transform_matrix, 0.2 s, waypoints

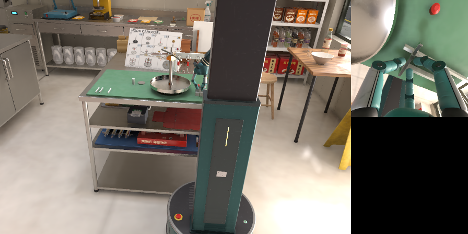R 412 104 861, 0 0 -100, -2 -100 0, 22, tips 0 -19 153, 17 10 153, -17 10 152. Base. Camera -1226 191 1558, 87 3 -49, 6 -100 4
matrix: 1.000 -0.021 -0.002 0.412 -0.021 -1.000 0.002 0.104 -0.002 -0.002 -1.000 0.861; gripper: 0.022; thumb: 0.000 -0.019 0.153; index: 0.017 0.010 0.153; middle: -0.017 0.010 0.152
base: 0.000 0.000 0.000

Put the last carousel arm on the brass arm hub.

matrix: 1.000 -0.026 -0.001 0.412 -0.026 -1.000 0.000 0.103 -0.001 0.000 -1.000 0.851; gripper: 0.017; thumb: 0.000 -0.017 0.152; index: 0.014 0.008 0.152; middle: -0.014 0.008 0.152
